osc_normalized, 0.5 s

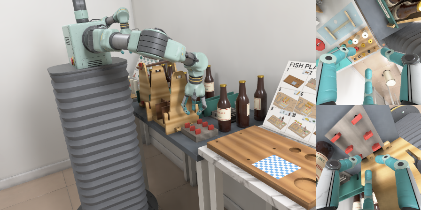R 374 -416 112, 0 23 -97, -43 88 21, 36, tips 0 -26 146, 22 13 147, -23 13 147. L 347 318 349, 0 -3 -100, 0 -100 3, 63, tips 0 39 147, 34 -20 147, -34 -20 147. Base. Camera -226 -1399 538, 38 87 -31, 90 -43 -11

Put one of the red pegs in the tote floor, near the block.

[-0.144, 0.004, -0.152, 0.032, 0.136, -0.518, 0.49, 0.000, 0.000, 0.000, 0.000, 0.000, 0.000, 0.000, 0.000, 0.000, 0.000, 0.000, 0.000, 0.000, 0.000, 0.000, 0.12, 0.000, 0.000, 0.000, 0.000, 0.000, 0.000, 0.000, 0.000, 0.000, 0.000, 0.000, 0.000]
